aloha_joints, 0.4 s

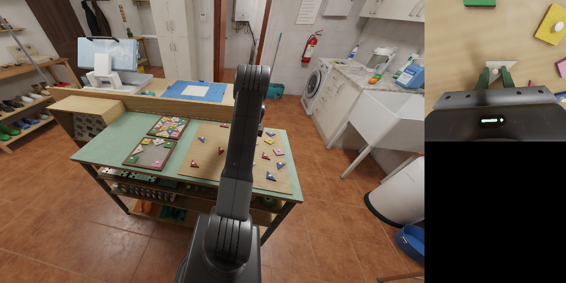R joints 2 53 70 0 56 9, 648 -83 32, 0 0 -100, -18 -98 0, 27. Torso joints 478. Base. Head 11 42. Camera -85 16 666, 73 15 -67, 20 -98 0
[0.029, 0.927, 1.224, -0.001, 0.986, 0.148, 0.24, 0.478, 0.000, 0.000, 0.000, 0.197, 0.732]

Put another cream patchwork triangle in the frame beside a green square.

[0.028, 0.917, 1.224, -0.001, 0.997, 0.147, 0.00, 0.478, 0.000, 0.000, 0.000, 0.197, 0.732]
